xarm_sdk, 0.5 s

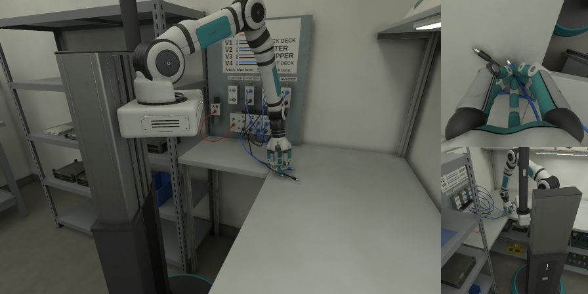R 494 251 29, 7 -19 -98, -34 92 -20, 11, tips 0 -12 146, 10 -3 144, 10 10 146, -9 11 146, -10 -3 145. Base. Camera 224 -713 530, 1 93 -37, 100 -2 -2
arm.set_servo_cartesian([493.8, 250.8, 28.7, -168.5, -0.2, -159.5])
arm.set_gripper_position(57)
arm.move_thumb(0.0, -12.0, 145.5)
arm.move_index(10.5, -3.3, 144.5)
arm.move_middle(9.5, 10.4, 145.9)
arm.move_ring(-8.9, 10.6, 146.0)
arm.move_little(-10.1, -3.0, 144.9)
base.move(0.0, 0.0, 0.0)

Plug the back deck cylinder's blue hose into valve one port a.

arm.set_servo_cartesian([492.3, 254.5, 40.5, -168.6, -0.2, -159.5])
arm.set_gripper_position(56)
arm.move_thumb(0.0, -13.6, 146.2)
arm.move_index(12.8, -3.8, 145.9)
arm.move_middle(7.8, 10.6, 146.2)
arm.move_ring(-7.5, 10.9, 146.3)
arm.move_little(-11.9, -3.4, 146.3)
base.move(0.0, -0.1, 0.0)
